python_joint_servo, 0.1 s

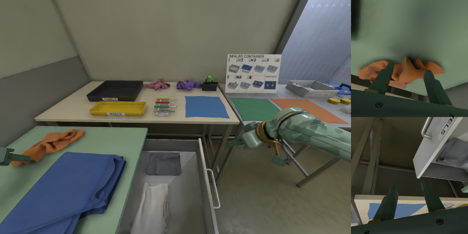R joints 39 75 -28 133 89 -83 53, 471 -303 918, 49 20 -85, -37 93 0, 44. L joints 29 78 -18 90 92 -71 33, 532 573 876, 49 8 -87, -14 99 1, 56. Torso joints 248. Base. Head -8 38. Camera 191 -12 1294, 78 -11 -62, -14 -99 0
right.servo_j([0.679, 1.311, -0.485, 2.314, 1.561, -1.456, 0.922])
right.gripper.move(0.044)
left.servo_j([0.512, 1.367, -0.321, 1.567, 1.598, -1.246, 0.574])
left.gripper.move(0.056)
torso.move(0.248)
base.move(0.000, 0.000, 0.000)
head.move(-0.140, 0.664)

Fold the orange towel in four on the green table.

right.servo_j([0.680, 1.309, -0.486, 2.313, 1.561, -1.458, 0.922])
left.servo_j([0.554, 1.322, -0.319, 1.474, 1.583, -1.248, 0.506])
left.gripper.move(0.053)
